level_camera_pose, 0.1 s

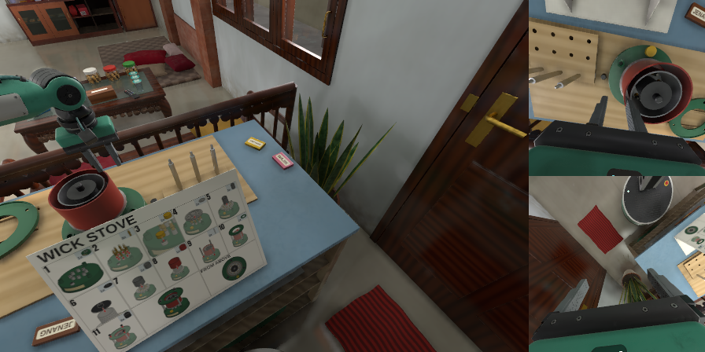R 426 135 256, 0 100 0, -100 0 0, 110. L -414 443 457, 0 100 1, -86 0 -50, 34. Base. Head 0 47. Camera 678, 0 73 68, 100 0 0
R606534314500600500400500500110 L396611364500600501414500450034 B500500500 E500500

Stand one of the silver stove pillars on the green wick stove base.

R607534314500600500400500500110 L407614372500600501414501450034
